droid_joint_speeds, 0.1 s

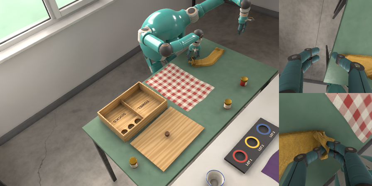R joints 123 34 -78 107 -74 94 43, 363 19 51, -10 -14 -98, -55 -82 18, 0, tips 0 -6 142, 12 8 144, -12 9 145. L joints 106 107 -65 102 -72 99 -44, 437 446 154, 1 0 -100, 38 -93 1, 32, tips 0 25 146, 12 -24 147, -12 -24 147. Torso joints 387. Base. Camera 1594 -989 1368, -64 26 -72, 50 86 -13

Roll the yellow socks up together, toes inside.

[0.07, -0.54, -0.16, -0.90, 0.21, 0.40, -0.32, 1.00, 0.000, 0.013, -0.004, 0.000, 0.000, 0.000, 0.000, 0.000, 0.000, 0.01, 0.00, 0.01, 0.02, 0.00, 0.01, 0.02, 0.75, 0.000, 0.000, 0.000, 0.000, 0.000, 0.000, 0.000, 0.000, 0.000, 0.000, 0.000, 0.000, 0.00]
